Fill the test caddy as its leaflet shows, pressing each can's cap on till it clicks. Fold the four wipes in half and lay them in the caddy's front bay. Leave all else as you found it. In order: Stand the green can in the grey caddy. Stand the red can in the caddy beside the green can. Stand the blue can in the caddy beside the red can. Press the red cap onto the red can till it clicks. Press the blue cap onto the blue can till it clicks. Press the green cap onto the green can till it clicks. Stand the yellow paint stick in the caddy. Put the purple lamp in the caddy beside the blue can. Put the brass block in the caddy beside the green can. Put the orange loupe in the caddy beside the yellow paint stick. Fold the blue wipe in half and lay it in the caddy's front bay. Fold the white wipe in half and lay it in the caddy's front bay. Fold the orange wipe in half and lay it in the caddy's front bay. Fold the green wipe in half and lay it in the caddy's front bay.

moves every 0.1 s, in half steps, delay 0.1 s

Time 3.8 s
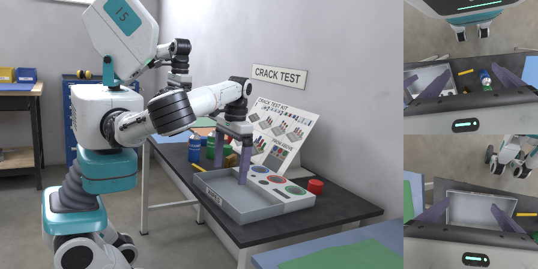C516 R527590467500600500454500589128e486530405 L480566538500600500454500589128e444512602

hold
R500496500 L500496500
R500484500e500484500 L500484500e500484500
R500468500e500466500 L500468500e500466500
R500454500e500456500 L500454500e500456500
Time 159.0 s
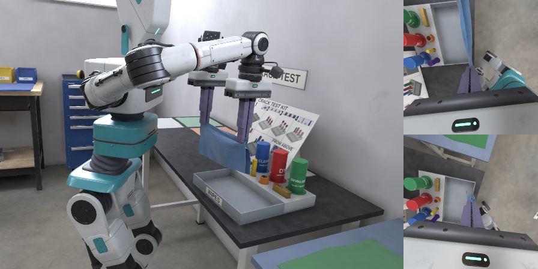C516 R532559456500600500414500449002e469509419 L505559500499600500414499449002e513503574

R501500502 L501500502 B500500490
hold
hold
hold
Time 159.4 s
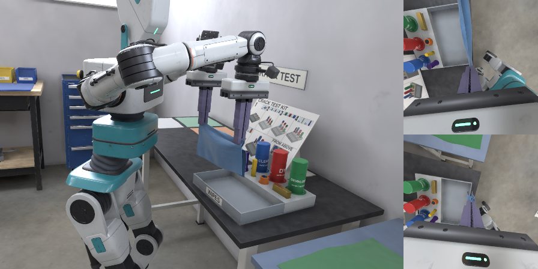C516 R530559454500600500413499451002e467509419 L505559499499600500413499450002e514503573

hold
hold
R500500500
hold
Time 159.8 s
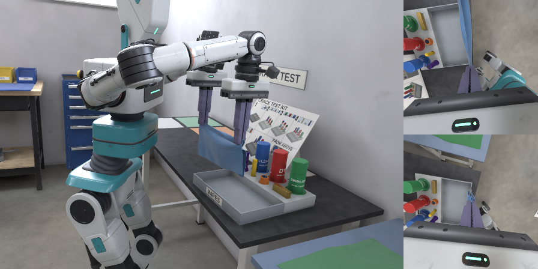C516 R530559454500600500413499451002e467509419 L505559499499600500413499450002e514504573

hold
hold
hold
hold
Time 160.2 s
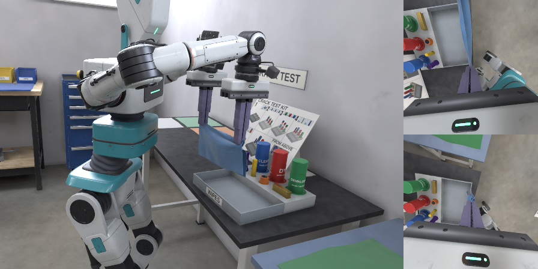C516 R530559454500600500413499451002e467509419 L505559499499600500413499450002e514504573

hold
hold
L500500500
hold
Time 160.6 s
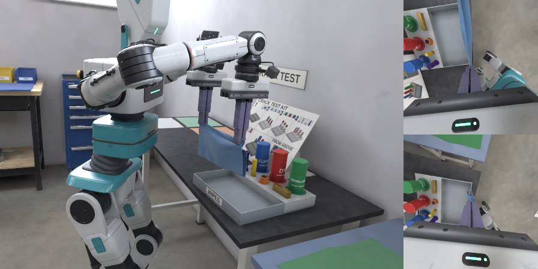C516 R530559454500600500413499451002e467509419 L505559499499600500413499450002e514504573

hold
hold
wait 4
R499508498 L499508498
R495518497 L496518498500500497500
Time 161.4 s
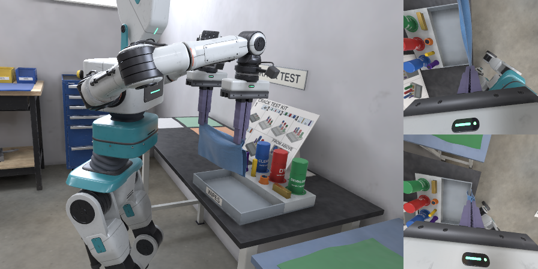C516 R530560454500600500413500451002e467509419 L505560499499600500413499450002e514504573

R493528495 L495528497500502497500
R492534493 L493534495
R491540492 L493540495
R489542493502502499500 L491544495
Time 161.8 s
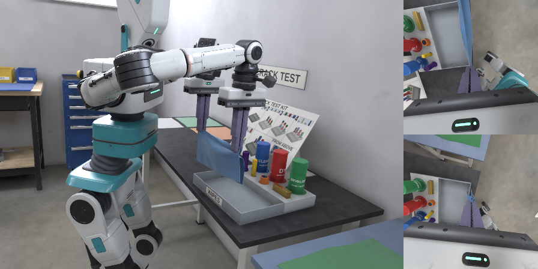C516 R528567453500600500413499451002e465513416 L503567498500600500413500451002e515507572

R489544493 L491544492500502500500
R490544490500502500500 L492544493
R491544492 L493544495500502500500
R495542497 L495542497
